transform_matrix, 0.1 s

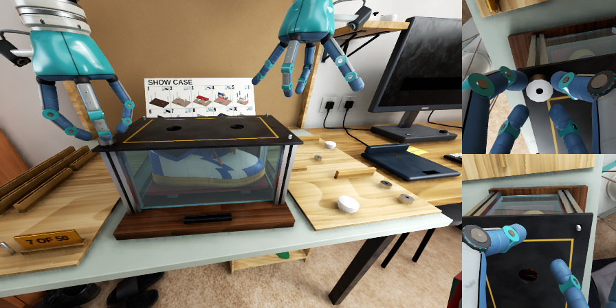R 363 -325 263, 1 0 -100, -27 96 0, 34, tips 0 -24 123, 96 0 109, 0 24 123, -93 0 112. L 472 1 208, 1 0 -100, 99 14 1, 32, tips 0 23 123, 22 0 123, 0 -22 123, -22 0 123. Base. Head -32 29. Camera 154 -48 296, 74 -47 -48, -53 -85 0
right matrix: -0.962 -0.272 0.009 0.363 -0.272 0.962 0.000 -0.325 -0.009 -0.002 -1.000 0.263; gripper: 0.034; thumb: 0.000 -0.024 0.123; index: 0.096 0.000 0.109; middle: 0.000 0.024 0.123; ring: -0.093 0.000 0.112
left matrix: -0.144 0.990 0.008 0.472 0.990 0.144 -0.005 0.001 -0.006 0.008 -1.000 0.208; gripper: 0.032; thumb: 0.000 0.023 0.123; index: 0.022 0.000 0.123; middle: 0.000 -0.022 0.123; ring: -0.022 0.000 0.123
base: 0.000 0.000 0.000
head: -0.559 0.501

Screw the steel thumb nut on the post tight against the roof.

right matrix: -0.962 -0.272 0.009 0.363 -0.272 0.962 0.000 -0.325 -0.009 -0.002 -1.000 0.262; index: 0.096 0.000 0.108; middle: 0.000 0.024 0.124; ring: -0.096 0.000 0.108
left matrix: -0.554 0.833 0.009 0.472 0.833 0.554 0.001 0.001 -0.004 0.008 -1.000 0.208; gripper: 0.033; ring: -0.023 0.000 0.123
head: -0.557 0.501
